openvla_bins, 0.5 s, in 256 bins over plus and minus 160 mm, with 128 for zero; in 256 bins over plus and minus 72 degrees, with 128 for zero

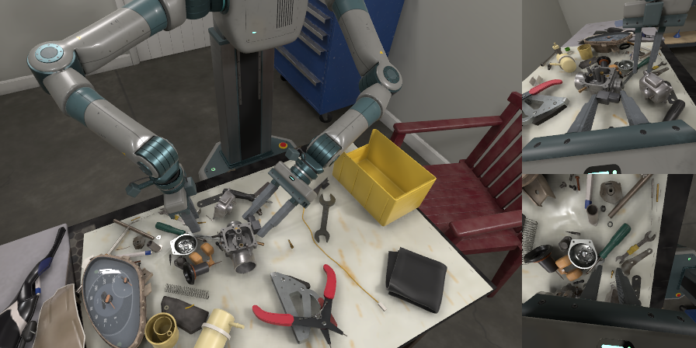R -180 129 952, 17 64 75, -21 -72 66, 32. L -16 130 919, -68 73 4, -60 -59 53, 54. Camera 815, 1 -68 -74

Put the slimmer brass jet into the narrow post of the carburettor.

125 124 134 125 119 139 64 128 128 128 128 128 128 96
